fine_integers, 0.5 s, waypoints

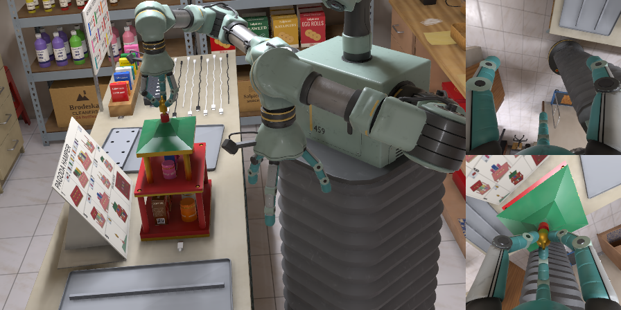R 221 -532 374, 0 0 -100, -98 20 0, 18, tips 0 -17 145, 15 8 146, -15 9 146. L 424 162 464, 0 0 -100, 0 -100 0, 142, tips 0 82 147, 71 -41 147, -71 -41 147. Base. Camera 1120 918 1124, -54 -69 -49, -76 65 -8
22138,-53235,37381,-19867,24335,-41,1816,0,-1678,14521,1480,848,14572,-1500,881,14561,42365,16212,46436,-31406,-12,35,14210,0,8199,14658,7108,-4104,14654,-7108,-4104,14653,0,0,0

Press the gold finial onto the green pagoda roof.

22100,-53240,36524,-19881,24343,38,321,0,607,13227,-1611,-715,12272,1496,-827,12359,42362,16262,46439,-31416,-12,17,14210,0,8202,14656,7110,-4105,14652,-7109,-4104,14653,5,14,1
